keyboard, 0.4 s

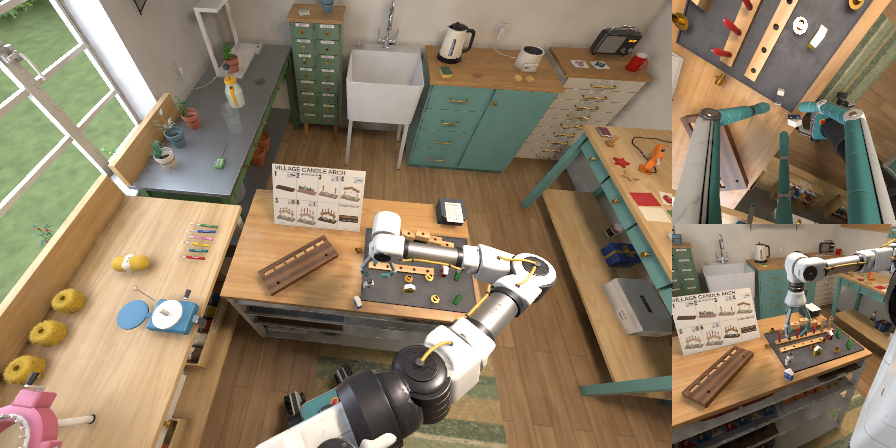R 152 984 450, 1 100 -1, -7 -1 -100, 51, tips 0 -31 200, 28 16 200, -28 16 200. Base. Camera 1174, 0 83 56, 100 0 0

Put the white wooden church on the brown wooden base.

> a3 f56 k1 q11 x14 thumb 0 4 0
